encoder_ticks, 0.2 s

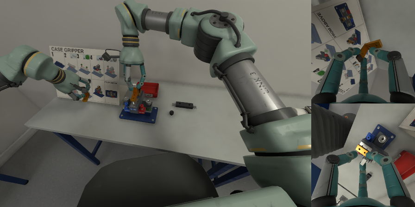R joints 110 3 -101 59 -92 121 -147, 502 25 207, -31 8 -95, 90 -31 -32, 24, tips 0 -24 147, 14 8 148, -17 9 148. L joints 95 55 -86 110 -136 91 -155, 583 278 148, 52 -5 -85, -85 8 -53, 24, tips 0 26 147, 16 -7 148, -16 -7 148. Torso joints 318. Base. Camera 106 -10 503, 68 -10 -72, -15 -99 0
3301,2083,899,2724,1001,3429,378,24,0,-24,147,14,8,148,-17,9,148,3131,2673,1071,3300,500,3084,281,24,0,26,147,16,-7,148,-16,-7,148,318,0,0,2048

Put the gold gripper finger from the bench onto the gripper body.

3295,2072,891,2703,1003,3440,366,9,0,-23,146,3,7,144,-5,7,144,3131,2673,1071,3300,500,3084,281,10,0,26,147,8,-6,145,-8,-6,145,318,0,0,2048
